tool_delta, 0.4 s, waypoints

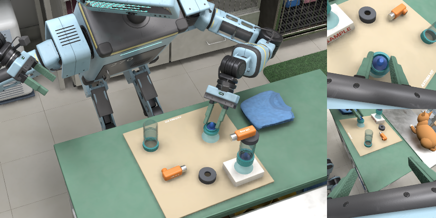R -357 1150 1198, 79 56 -25, -1 -39 -92, 110. L 178 1367 1231, -34 69 -64, -88 1 48, 34. Base. Camera 1446, 0 73 69, 100 -1 0

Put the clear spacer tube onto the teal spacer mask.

R500500500 L509501465500497504500 B500500500
